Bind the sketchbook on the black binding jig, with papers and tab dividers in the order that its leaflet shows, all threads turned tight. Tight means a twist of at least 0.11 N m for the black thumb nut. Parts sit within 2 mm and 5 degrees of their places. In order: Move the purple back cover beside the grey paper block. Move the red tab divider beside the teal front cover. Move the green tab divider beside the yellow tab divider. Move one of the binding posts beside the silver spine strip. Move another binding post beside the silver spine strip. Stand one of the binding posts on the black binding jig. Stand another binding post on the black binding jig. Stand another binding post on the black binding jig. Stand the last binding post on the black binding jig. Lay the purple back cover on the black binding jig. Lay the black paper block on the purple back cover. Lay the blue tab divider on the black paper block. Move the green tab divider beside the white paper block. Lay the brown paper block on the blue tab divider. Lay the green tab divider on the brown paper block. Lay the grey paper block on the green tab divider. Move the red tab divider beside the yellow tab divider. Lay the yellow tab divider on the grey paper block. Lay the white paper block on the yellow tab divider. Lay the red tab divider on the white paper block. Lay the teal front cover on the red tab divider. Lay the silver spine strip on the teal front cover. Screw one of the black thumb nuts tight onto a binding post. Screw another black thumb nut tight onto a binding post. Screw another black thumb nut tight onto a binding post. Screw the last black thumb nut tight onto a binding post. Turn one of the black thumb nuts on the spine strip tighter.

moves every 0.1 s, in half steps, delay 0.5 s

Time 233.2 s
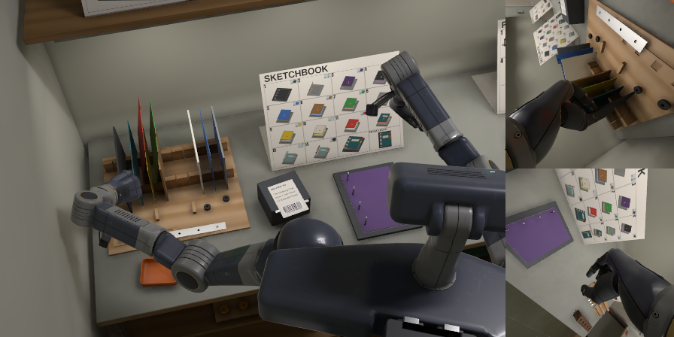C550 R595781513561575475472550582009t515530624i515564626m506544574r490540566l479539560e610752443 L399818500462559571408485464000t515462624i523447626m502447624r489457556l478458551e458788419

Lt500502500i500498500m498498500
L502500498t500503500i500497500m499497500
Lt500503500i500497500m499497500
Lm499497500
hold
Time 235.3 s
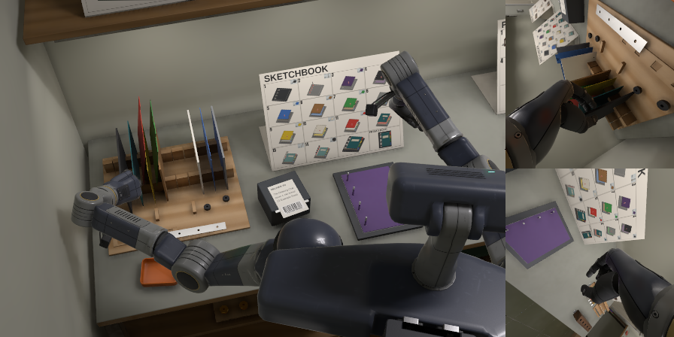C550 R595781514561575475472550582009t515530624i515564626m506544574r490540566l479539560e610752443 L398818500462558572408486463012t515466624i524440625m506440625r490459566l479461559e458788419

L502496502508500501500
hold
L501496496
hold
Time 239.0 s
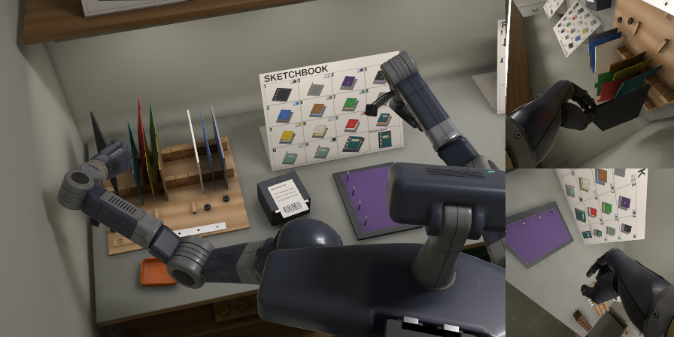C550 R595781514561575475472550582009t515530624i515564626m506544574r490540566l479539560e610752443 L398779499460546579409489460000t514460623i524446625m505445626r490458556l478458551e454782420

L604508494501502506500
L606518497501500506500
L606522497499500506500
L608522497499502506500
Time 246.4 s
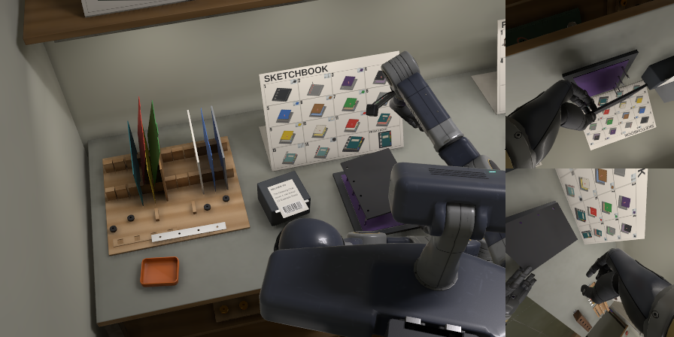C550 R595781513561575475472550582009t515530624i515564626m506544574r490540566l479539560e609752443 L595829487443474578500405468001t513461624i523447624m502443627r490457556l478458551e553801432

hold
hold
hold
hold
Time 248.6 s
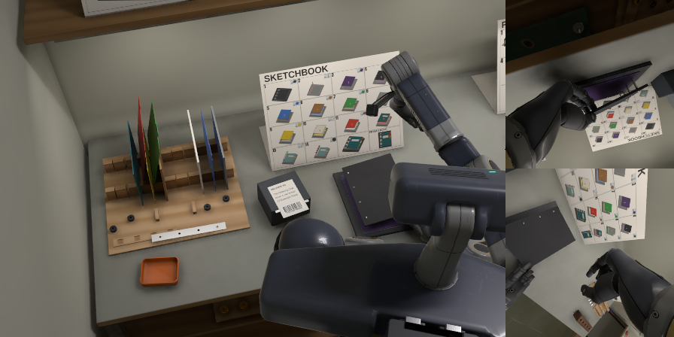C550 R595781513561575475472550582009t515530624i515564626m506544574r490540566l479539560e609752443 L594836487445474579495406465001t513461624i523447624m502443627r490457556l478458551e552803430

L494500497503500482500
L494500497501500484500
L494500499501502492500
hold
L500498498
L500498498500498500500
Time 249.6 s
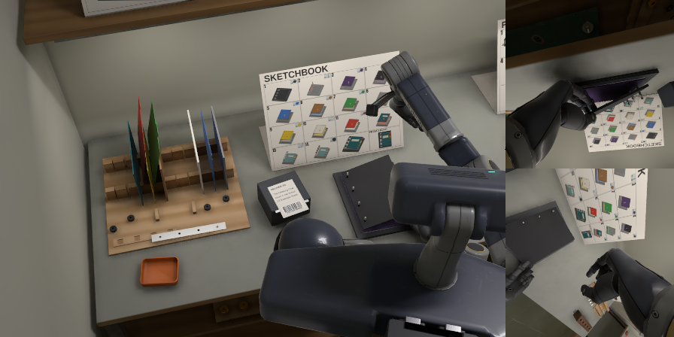C550 R595781513561575475472550582009t515530624i515564626m506544574r490540566l479539560e609752443 L593837487443480580482408465001t513461624i523447624m502443627r490457556l478458551e547805431

Lt500501500i500499500m500499500
Lt500502500i500497500m499497500
Lt500502500i500497500m499497500
Lt500502500
Lm500498500
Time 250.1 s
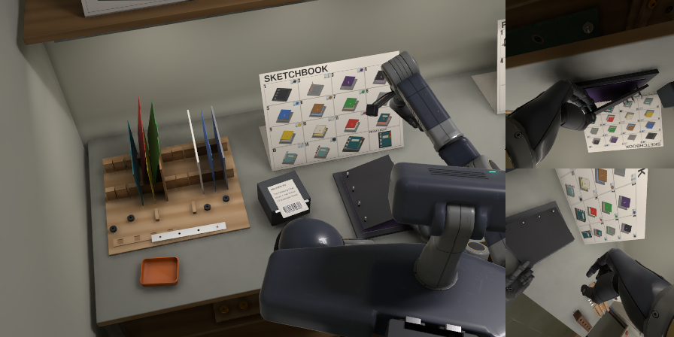C550 R595781513561575475472550582009t515530624i515564626m506544574r490540566l479539560e609752443 L593837487443480580482408465002t513462624i523446624m502443627r490457556l478458551e547805431

hold
hold
hold
L500498502500502500500m500501500
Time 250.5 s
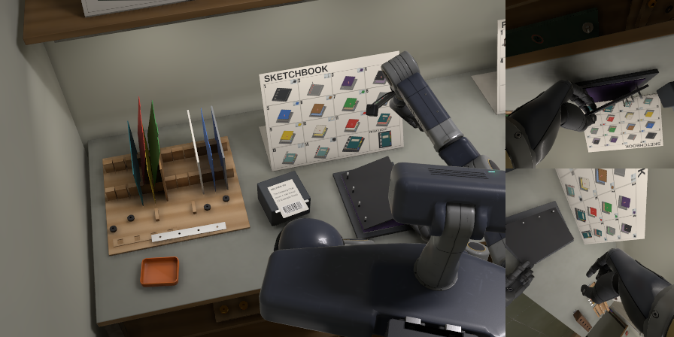C550 R595781513561575475472550582009t515530624i515564626m506544574r490540566l479539560e609752443 L593837487443480580482408465008t512465624i523443624m501440627r490457556l478458551e547805431

L506498515500506500500
L517500523500510500500
L535498520500516500500
L545490511500520500500
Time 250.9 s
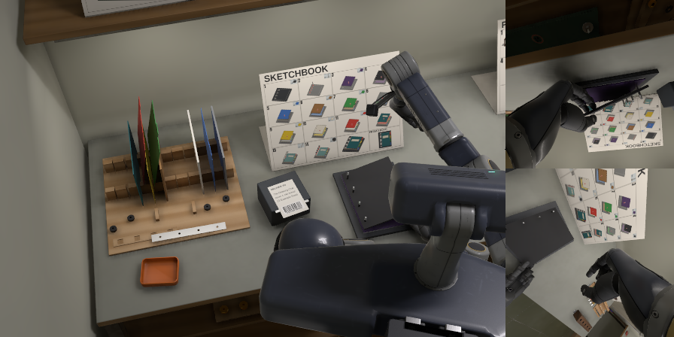C550 R595781513561575475472550582009t515530624i515564626m506544574r490540566l479539560e609752443 L593837487443480580482408465010t512466624i523443624m501439627r490457556l478458551e547805431

L536466502500518500500
L519442495500512498500m500499500r500500501
L495424493499506496500t501501500m502499499r500501502l500501501e474496524
L468418497499502492500t502501500i501498501m503500499r500502506l501502505
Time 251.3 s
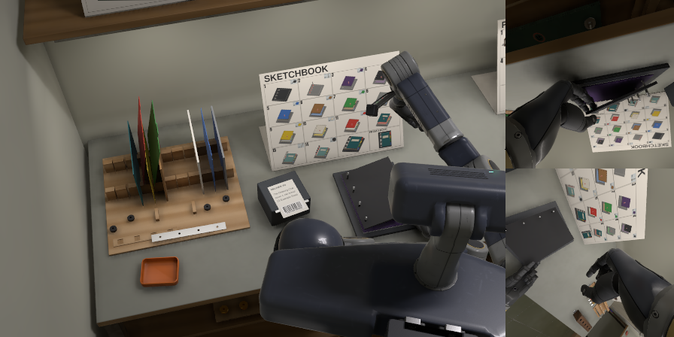C550 R595781514561575475472550582009t515530624i515564626m506544574r490540566l479539560e609752443 L598837491449480584480408466010t512466624i523442624m501439627r490457556l478458551e548804432

L440426507500500486500m503500499r500501504l500502504
L421434514499500482500m502501499r500501507l501502506
L412438516497502481500t501500500i500499500m502500499r500501505
L410440516499502482500i500499500l501500504
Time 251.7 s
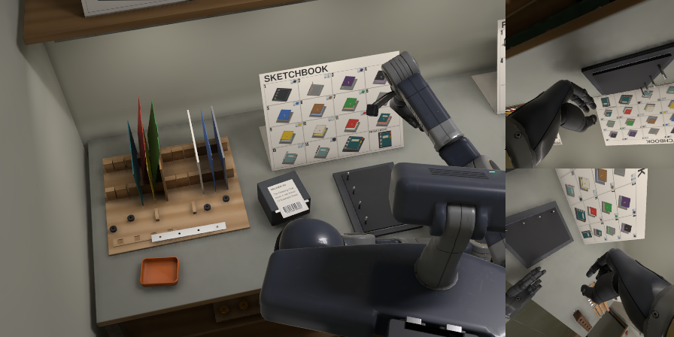C550 R595781513561575475472550582009t515530624i515564626m506544574r490540566l479539560e609752443 L603826491457481588475408469010t513466624i523443624m502439627r490457556l478458551e546803435

L412442516499500480500m501500500l500500502
L414440517499500480500r500500501
L412440518497502479500
L412440518497502479500
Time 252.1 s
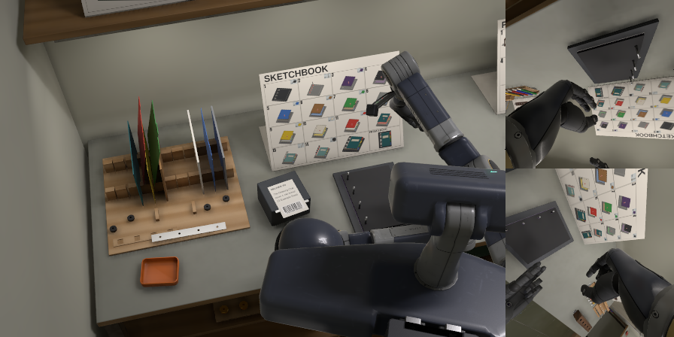C550 R595781514561575475472550582009t515530624i515564626m506544574r490540566l479539560e609752443 L587811494457489589463412471011t514467624i524441625m505440625r490459564l479461557e529808437

L412440518499500480500
L412444516499500480500
L408450516498502477500
L404458517498502475500
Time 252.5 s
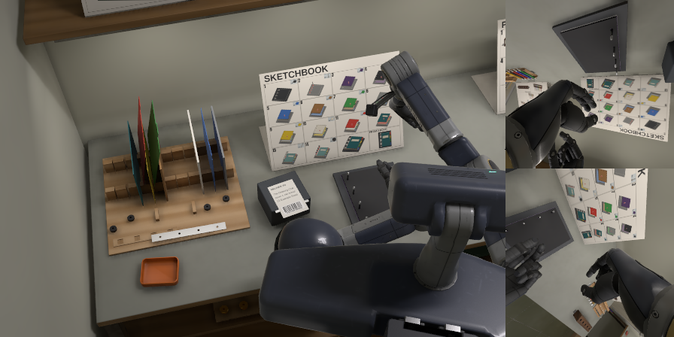C550 R595781513561575475472550582009t515530624i515564626m506544574r490540566l479539560e609752443 L568798499457498590449418474012t515467624i524440625m506440625r490460566l478461559e514812433

L400470517496502475500
L399482514496504473500
L397494512496504471500
L395506510497502469500
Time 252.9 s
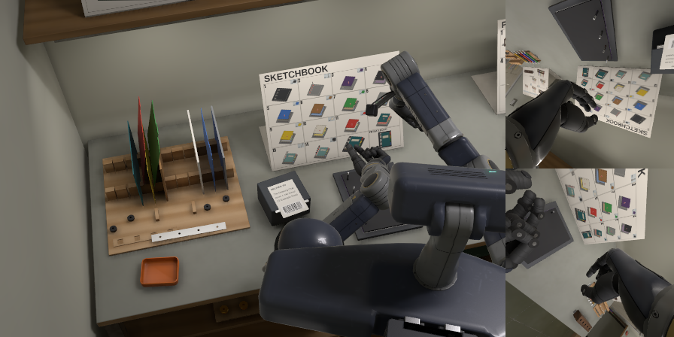C550 R595781513561575475472550582009t515530624i515564626m506544574r490540566l479539560e609752443 L548787503459507591435427476012t515467624i524440625m506440625r490460566l478461559e505814428

L397514508497502469500
L397520508497504469500
L397522508497504469500
L399522508497504469500
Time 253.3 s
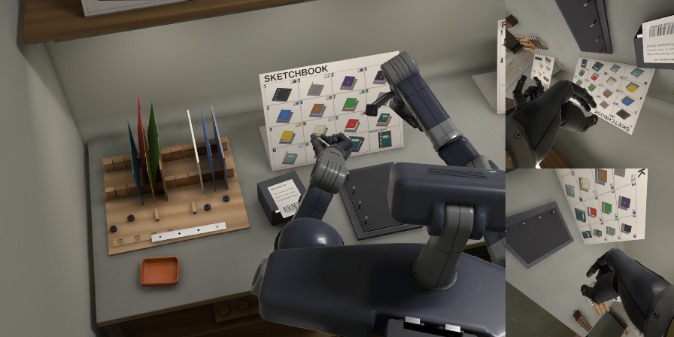C550 R595781514561575475472550582009t515530624i515564626m506544574r490540566l479539560e609752443 L525783507464518592421442480012t515467624i524440625m506440625r490460566l478461559e498816420

L400520506497504469500e468492495
L398520506495504469500
L397522508495504471500
L399522508496504471500
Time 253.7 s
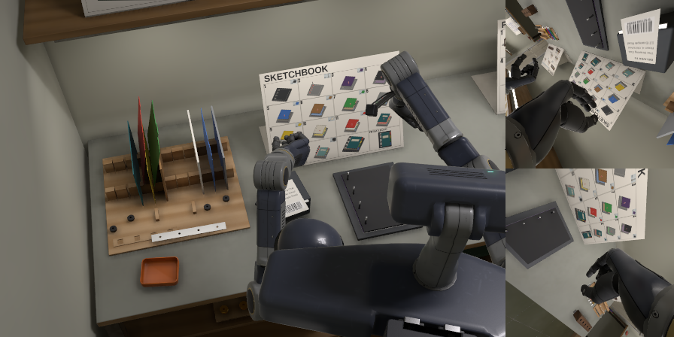C550 R595781513561575475472550582009t515530624i515564626m506544574r490540566l479539560e609752443 L502788509472528592409462484012t515467624i524440625m506440625r490460566l478461559e495818412

L399522508497502469500
L411526512496502473500
L437532524497502483500
L462534533499500492500
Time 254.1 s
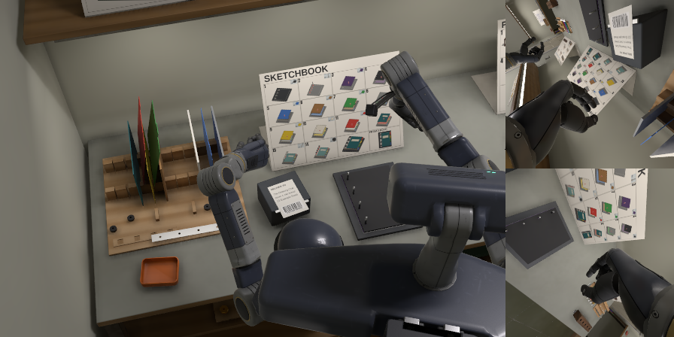C550 R595781513561575475472550582009t515530624i515564626m506544574r490540566l479539560e609752443 L479793512482537591402484488012t515467624i524440625m506440625r490460566l478461559e488815412

L483528532
L495518521500500500500
L501508508
hold
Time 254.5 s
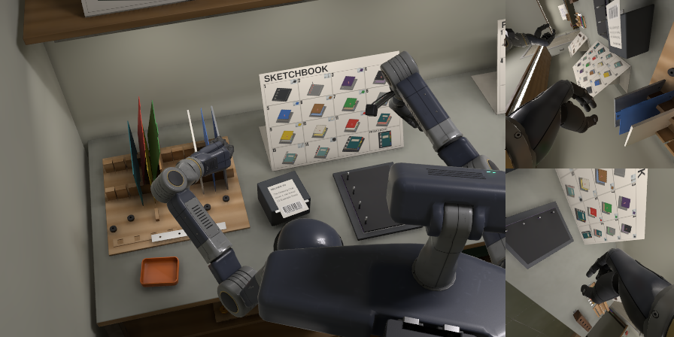C550 R595781513561575475472550582009t515530624i515564626m506544574r490540566l479539560e609752443 L461800515492542590401503490012t515467624i524440625m506440625r490460566l478461559e480810416

hold
hold
hold
hold
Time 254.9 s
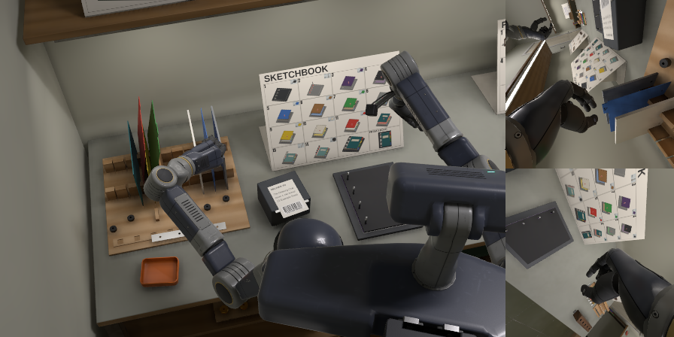C550 R595781514561575475472550582009t515530624i515564626m506544574r490540566l479539560e610752443 L458805521493542590401505490012t515467624i524440625m506440625r490460566l478461559e479808419

hold
L505496497
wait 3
L504508499500496502500
L506518499499494504500
L508528501499494506500
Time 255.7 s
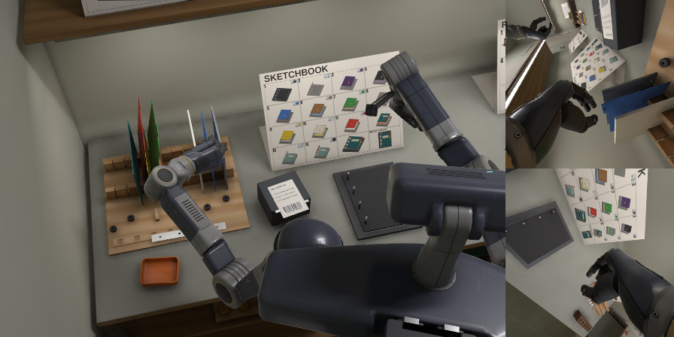C550 R595781514561575475472550582009t515530624i515564626m506544574r490540566l479539560e609752443 L458804521493542590401504490012t515467624i524440625m506440625r490460566l478461559e479808419

L506534501499494506500
L504538499499496504500
L502536498
L502530498
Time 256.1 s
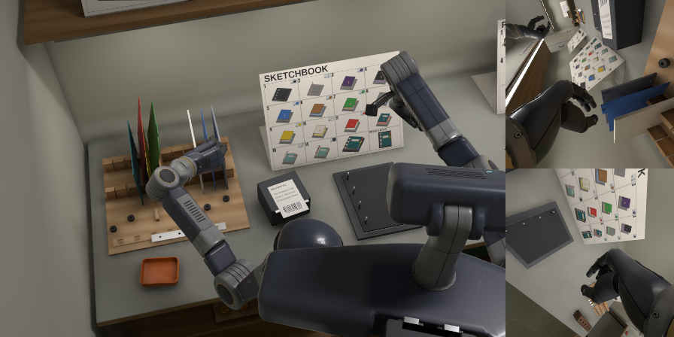C550 R595781514561575475472550582009t515530624i515564626m506544574r490540566l479539560e609752443 L459807521490542590401503488012t515467624i524440625m506440625r490460566l478461559e480810418

L502522498
L503514496
hold
L506508499498500502500m501497501
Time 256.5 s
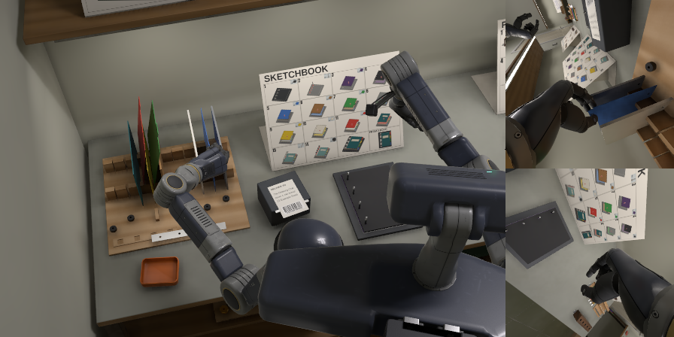C550 R595781514561575475472550582009t515530624i515564626m506544574r490540566l479539560e609752443 L459815521486542590401500485012t515467624i524440625m506440625r490460566l478461559e484812416

Lm501496501
Lm502495501
Lt501490499i497506500m499500501
Lt503483495i497512495m498507499
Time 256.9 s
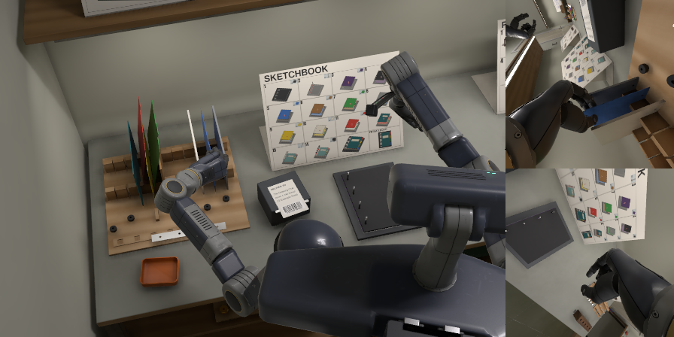C550 R595781513561575475472550582009t515530624i515564626m506544574r490540566l479539560e609752443 L459817521486542590401501484010t515467624i524440625m505443624r490460566l478461559e484812416

Lt503484496i497513495m498507500
Lt502487496i499510496m499507500
Lt504480491i499512494m500508498
Lt505473487m501508497
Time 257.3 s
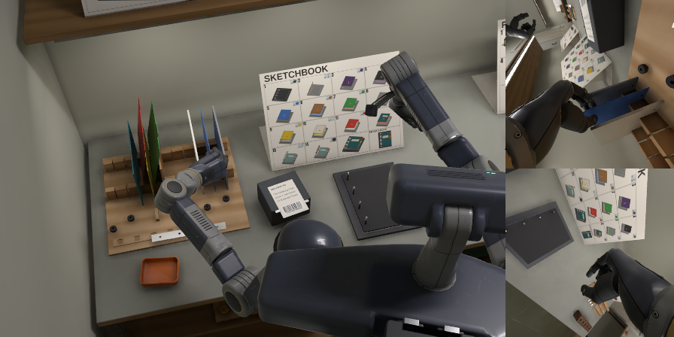C550 R595781513561575475472550582009t515530624i515564626m506544574r490540566l479539560e609752443 L459817521486542590401501484008t515465624i523441625m506443624r490460566l478461559e484812416

Lt506471484m502507495
Li499512494m502505496
Lm502505497
Li499514493m502506495
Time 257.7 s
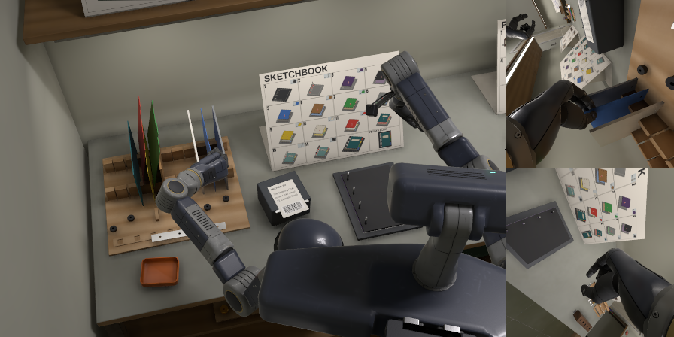C550 R595781513561575475472550582009t515530624i515564626m506544574r490540566l479539560e609752443 L459818521486542590401500484000t515459624i521447623m503447626r490460566l478461559e485813416

hold
hold
L506502499
L506500499
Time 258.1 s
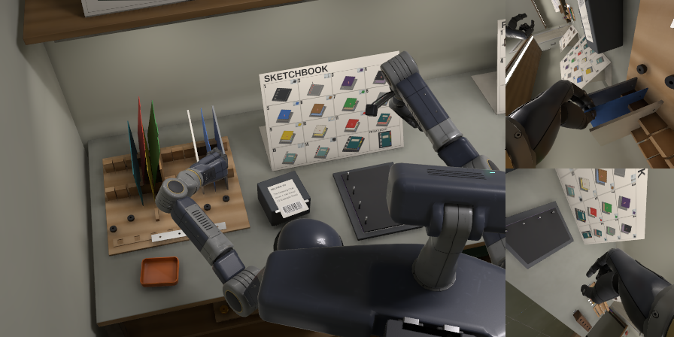C550 R595781513561575475472550582009t515530624i515564626m506544574r490540566l479539560e609752443 L459818521485542590401500484000t516456622i521446623m504445625r490460566l478461559e484813416

L506486499
L506468499
L507442497e483488505
L505418493m498506499e477484506
L505402483m498508498
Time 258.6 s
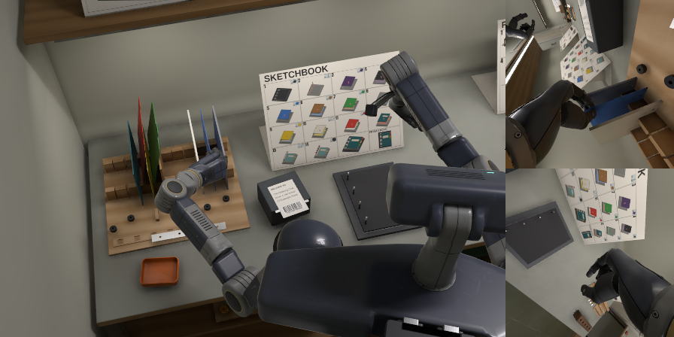C550 R595781513561575475472550582009t515530624i515564626m506544574r490540566l479539560e609752443 L459818521486542590401500484000t517456622i520445623m506445624r490460566l478461559e484812416

L506396477
L506394475m500511496
L510398475m500512494
L529414472499500506500
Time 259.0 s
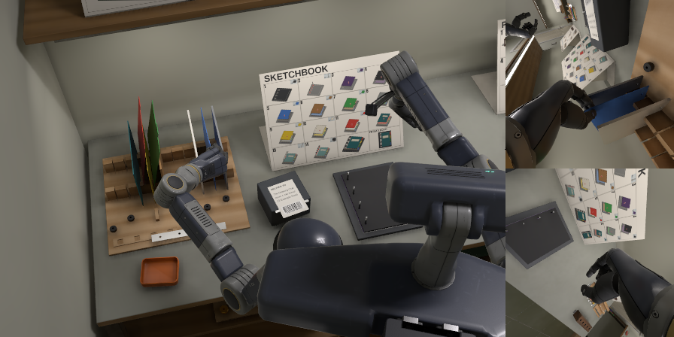C550 R595781514561575475472550582009t515530624i515564626m506544574r490540566l479539560e610752443 L459810522486543589401500484000t517456622i520445623m506444624r490460566l478461559e481810417

L555436470500500512500
L583470473499498518500
L601502478499498522500
L607516478499498522500e535528483
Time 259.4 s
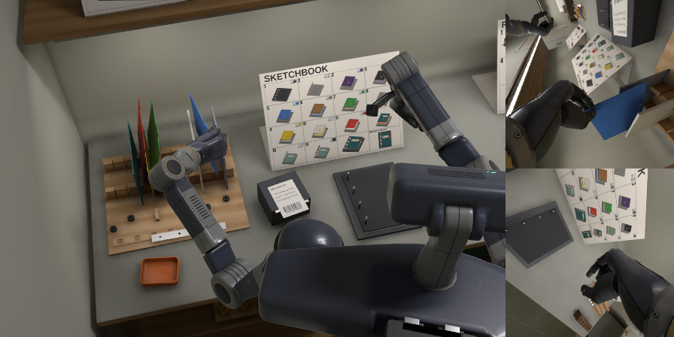C550 R595781513561575475472550582009t515530624i515564626m506544574r490540566l479539560e610752443 L460787517486543589401500484000t516455622i520445624m504446625r490460566l478461559e476806420

L607518478496500524500
L607522478496500526500
L606526480496498526500
L604530480498498528500
